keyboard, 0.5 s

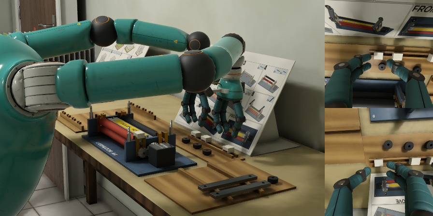R 187 427 1460, 0 100 -1, -49 0 87, 35, tips 0 -27 146, 12 25 147, -12 25 147. L 105 437 1604, 0 100 0, 49 1 -87, 34, tips 0 26 145, 12 -25 146, -12 -25 146. Base. Camera 1308, 0 24 97, 100 0 0

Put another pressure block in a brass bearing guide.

R> d1 f6
